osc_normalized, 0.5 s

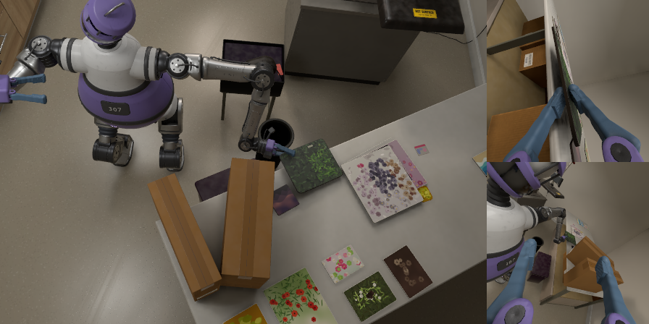R 348 -113 540, -29 92 -25, 86 37 35, 100. L 244 770 32, 17 99 -1, 0 1 100, 4. Camera 1030 466 1671, -40 5 -91, -7 99 9

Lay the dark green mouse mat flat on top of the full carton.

[0.000, 0.000, 0.000, 0.000, 0.000, 0.000, -1.00, 0.204, -0.075, 0.662, 0.001, -0.002, -0.253, 1.00]
